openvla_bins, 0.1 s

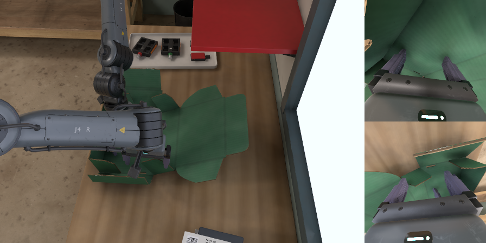R -96 107 1007, -6 48 87, -100 -9 -1, 94. L -165 67 1133, 18 82 54, 85 -40 33, 93. Base. Camera 937, 0 -64 -77

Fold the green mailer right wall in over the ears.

119 127 127 128 128 128 255 128 128 128 128 128 128 253 128 128 128
